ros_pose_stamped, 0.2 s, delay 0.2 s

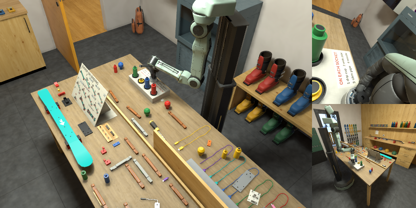R 318 -327 933, 0 0 -100, -32 -95 0, 19, tips 17 36 149, 32 73 150, 8 76 151, -14 52 67. Base. Camera 622 1339 2298, -14 -69 -71, -98 19 0
pose: {position: {x: 0.3176, y: -0.3267, z: 0.9332}, orientation: {x: 0.987, y: -0.163, z: 0.001, w: 0.001}}
gripper: {position: 0.0195}
thumb: {thumb_x: 0.0171, thumb_y: 0.0360, thumb_z: 0.1485}
index: {index_x: 0.0315, index_y: 0.0735, index_z: 0.1501}
middle: {middle_x: 0.0083, middle_y: 0.0756, middle_z: 0.1506}
ring: {ring_x: -0.0135, ring_y: 0.0516, ring_z: 0.0671}
base: {forward: 0.0000, left: 0.0000, turn_left: 0.000}

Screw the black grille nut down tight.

pose: {position: {x: 0.3162, y: -0.3265, z: 0.9320}, orientation: {x: 0.986, y: -0.164, z: 0.001, w: 0.001}}
gripper: {position: 0.0321}
thumb: {thumb_x: 0.0179, thumb_y: 0.0292, thumb_z: 0.1483}
index: {index_x: 0.0308, index_y: 0.0823, index_z: 0.1497}
middle: {middle_x: 0.0083, middle_y: 0.0833, middle_z: 0.1498}
ring: {ring_x: -0.0135, ring_y: 0.0501, ring_z: 0.0711}
base: {forward: -0.0002, left: 0.0000, turn_left: 0.000}
